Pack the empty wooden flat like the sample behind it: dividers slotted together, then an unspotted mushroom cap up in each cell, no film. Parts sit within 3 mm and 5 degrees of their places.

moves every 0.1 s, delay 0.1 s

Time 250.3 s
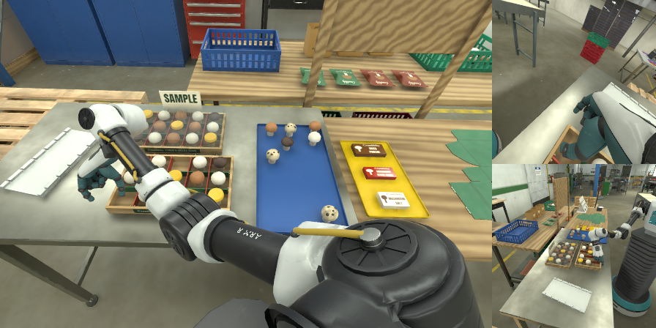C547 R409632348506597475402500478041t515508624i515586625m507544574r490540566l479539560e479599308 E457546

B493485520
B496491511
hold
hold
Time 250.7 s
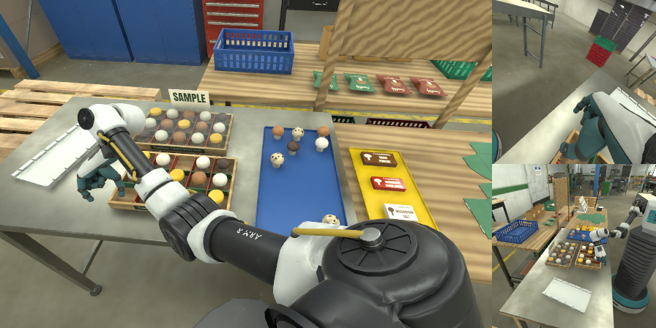C547 R409632348506597475402500478041t515508624i515586625m507544574r490540566l479539560e478599308 E457546

hold
hold
hold
hold
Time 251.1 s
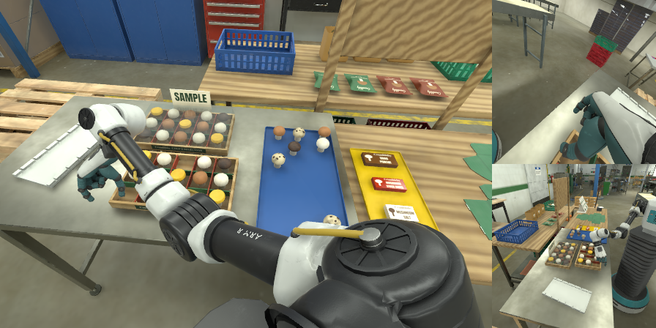C547 R410632348506597475402500478041t515508624i515586625m507544574r490540566l479539560e480600308 E457546

hold
hold
hold
R511498504
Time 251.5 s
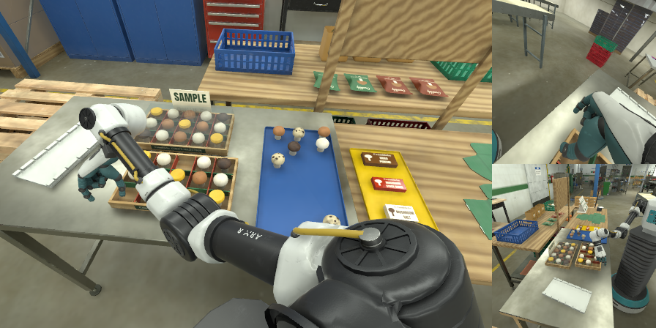C547 R410632348506597475402500478041t515508624i515586625m507544574r490540566l479539560e479600308 E457546

R524499511
R539499518500502500500
R547499522500505499500
R551498524501511499500
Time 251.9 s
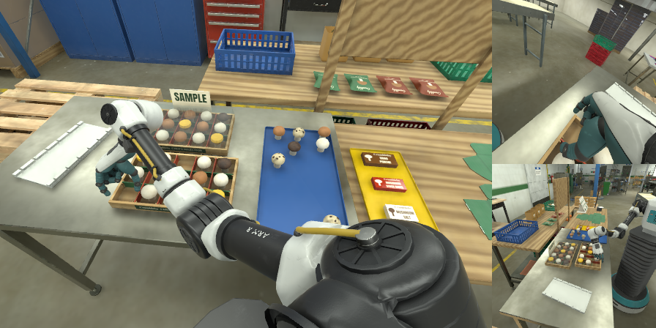C547 R421632354505597475402500480041t515508624i515586625m507544574r490540566l479539560e486603311 E457546

R550498524501515498500
R548499522502518498500
R545499521502520497500
R543499520501520497500
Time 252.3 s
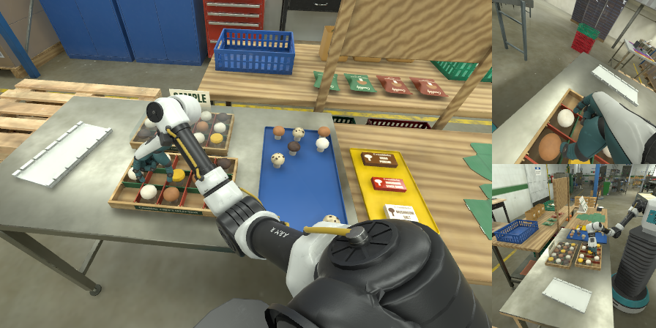C547 R441632364502597476400503502041t515508624i515586625m507544574r490540566l479539560e502611315 E457546

R544498520501520497500
R544499520502520498500
R544499520502520498500
R544499521502520497500
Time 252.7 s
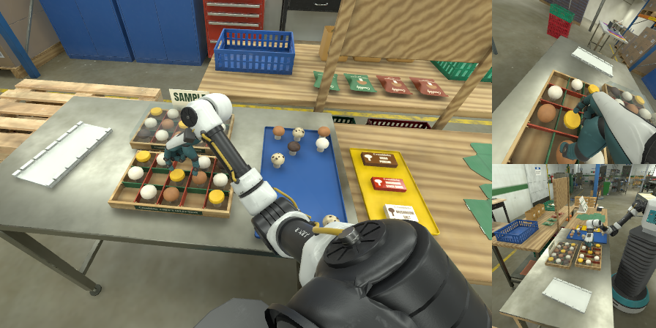C547 R459632373499598478405506531041t515508624i515586625m507544574r490540566l479539560e521616318 E457546

R544498521502520497500
R543498520502520498500
R544498520502520498500
R544499520502520497500
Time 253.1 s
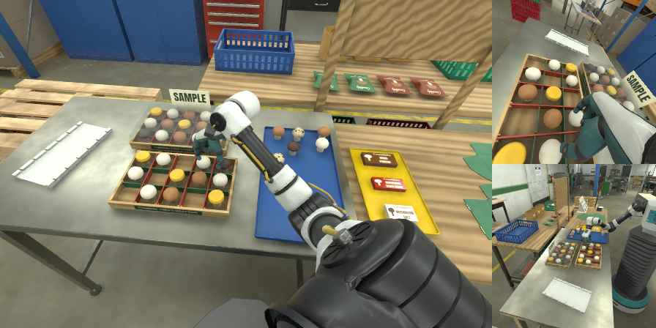C547 R477632382496598481418507557041t515508624i515586625m507544574r490540566l479539560e541614320 E457546

R544499520502520497500
R543499520502520498500
R543498521502520498500
R542498520502519497500
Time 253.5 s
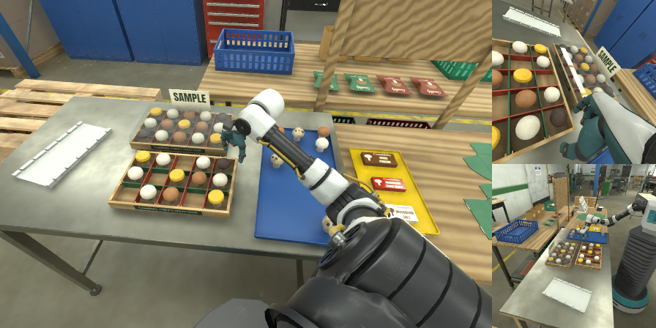C547 R495632392494599485438508578041t515508624i515586625m507544574r490540566l479539560e561607321 E457546

R543498520502520497500
R543498520502520497500
R543498521502520498500
R544499521502520498500
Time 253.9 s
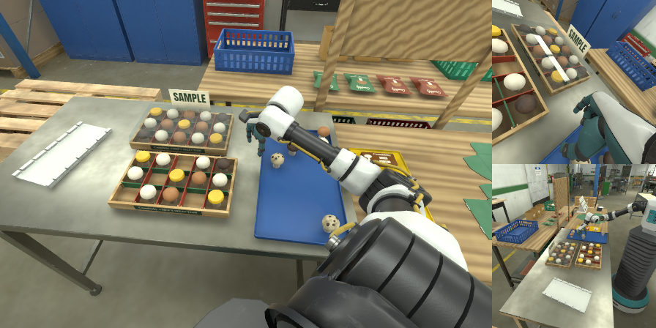C547 R512632401494599489463508592041t515508624i515586625m507544574r490540566l479539560e575596322 E457546

R543499520502520497500
R543499520502520497500
R542498521502520497500
R543498521502520497500
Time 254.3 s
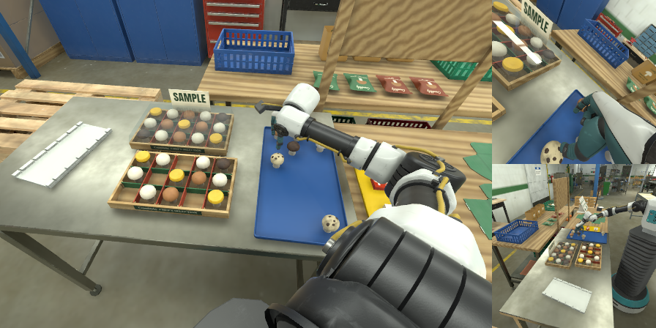C547 R530632410495600493491506599041t515508624i515586625m507544574r490540566l479539560e583584322 E457546

R543499520502520497500
R543499520502520497500
R542498520502520498500
R544498521502520498500
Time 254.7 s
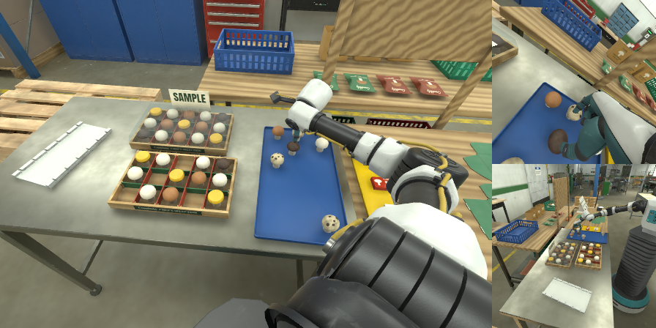C547 R548632419497600497520504598041t515508624i515586625m507544574r490540566l479539560e583582323 E457546

R545498521502519497500
R547500522502516497500
R546501522501512498500
R538504518501507499500
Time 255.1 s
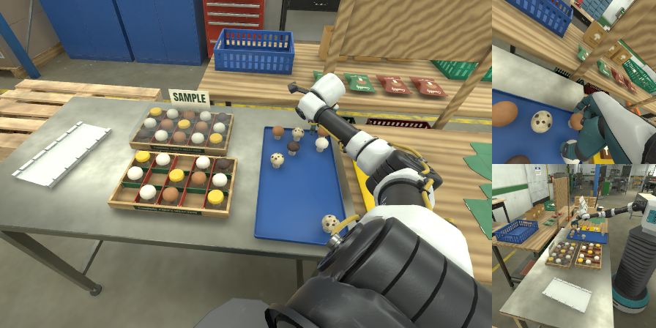C547 R568633429499600499543501590041t515508624i515586625m507544574r490540566l479539560e577587326 E457546

R525505512
R511504504
hold
R499498498
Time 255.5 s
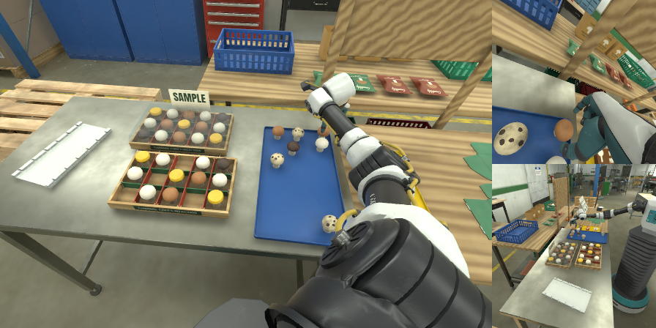C547 R577635434499600500547501588041t515508624i515586625m507544574r490540566l479539560e569588330 E457546

hold
hold
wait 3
R499497497
hold
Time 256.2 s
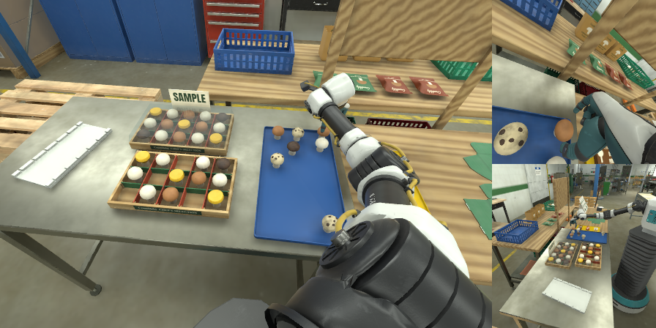C547 R577635434500600500547500588041t515508624i515586625m507544574r490540566l479539560e569589330 E457546

hold
hold
R500508498500500499500t500506500i500495500
R500517497
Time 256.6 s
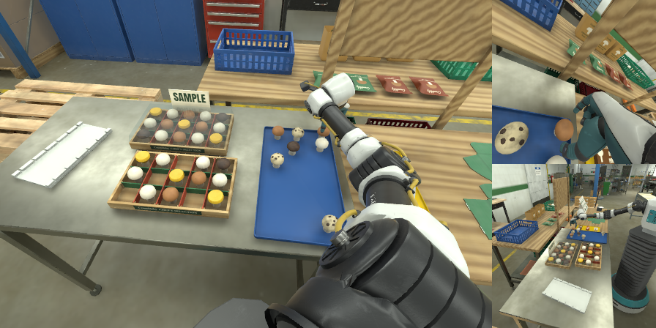C547 R577635434500600500547500588041t515508624i515586625m507544574r490540566l479539560e570589330 E457546

R499519497
R500511498t500504500i500495500
R500504498i500495500
Rt500503500i500495500
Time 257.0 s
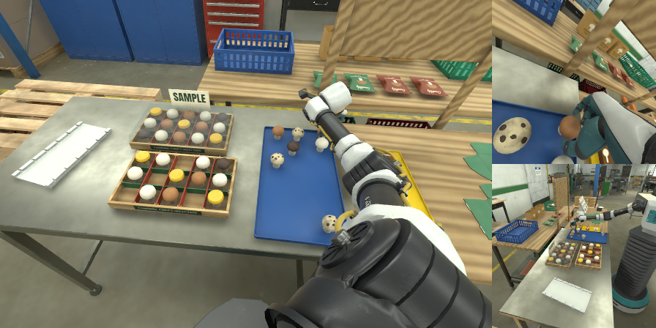C547 R577642434500600500547500588033t515514624i515580626m507544574r490540566l479539560e567592329 E457546

Rt500503500i500495500
Rt500504500i500495500
Ri500495500
R499496498i500497499
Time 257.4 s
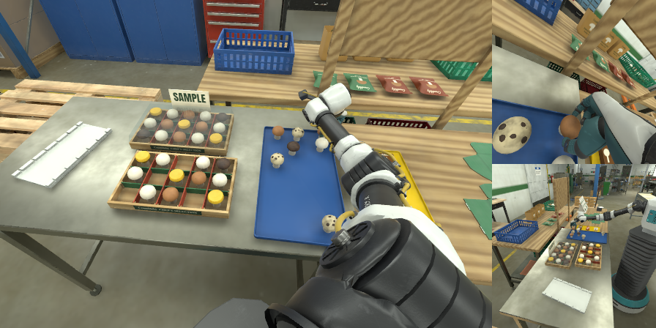C547 R577642434500600500547500588027t515517624i515575626m507544574r490540566l479539560e567592330 E457546

R499487498t501505500i501495499m500500497r500500497l500500498
R498477498l501500497
R493466495t501507499i501494499m500500497
R484463491500499500500m500500497r500500497l501501497
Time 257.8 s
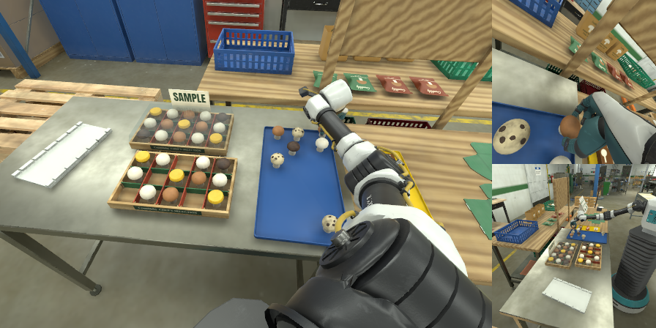C547 R577638434501600500547500588026t515518624i515573625m507544572r490540564l479539558e568590329 E457546

R470471485500495500500t500506499m500500497
R457484479499492500500m500500497r500500497
R450494475499489501500m500500497r500501498l500501498
R448497475500487501500
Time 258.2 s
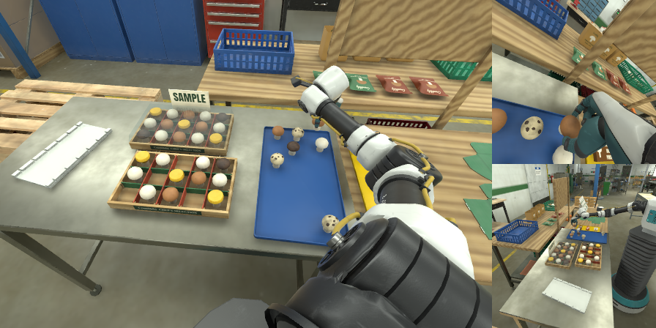C547 R566627429501600500542499591025t515519624i516573625m507544568r491540561l479540555e577585327 E457546

R449499476500487501500
R448499477499486500500
R448499478499486500500
R447499480500486501500
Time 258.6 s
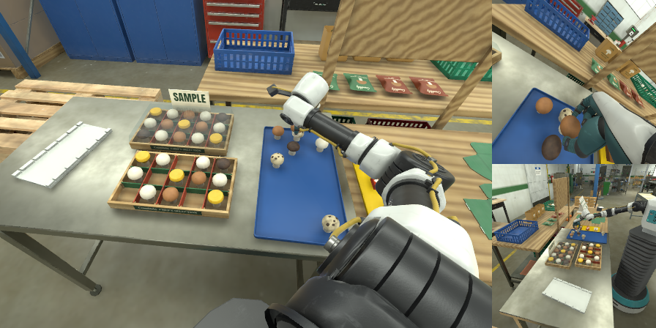C547 R545627419501600500524500597025t515519624i516573625m507544566r491541560l479541554e579587324 E457546

R447499481500486501500
R447499481500486500500
R447498482500487500500
R447499483499487500500
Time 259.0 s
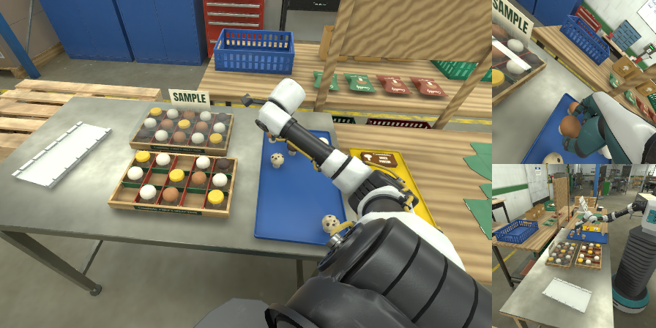C547 R523627411501600500504500600025t515519624i516573625m507544566r491541560l479541554e568600323 E457546

R446499484499486500500
R446499485500486500500
R446499485500487501500
R447499485500487501500
